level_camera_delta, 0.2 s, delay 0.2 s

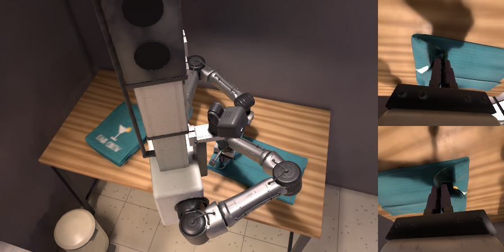R 87 1325 817, 0 100 1, -89 0 45, 6. L 184 1326 1009, 0 100 0, 89 0 -46, 6. Base. Camera 1450, -5 79 61, 100 6 0

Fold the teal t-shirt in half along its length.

R514499492500500500498 L514499493500500500497 B500500500
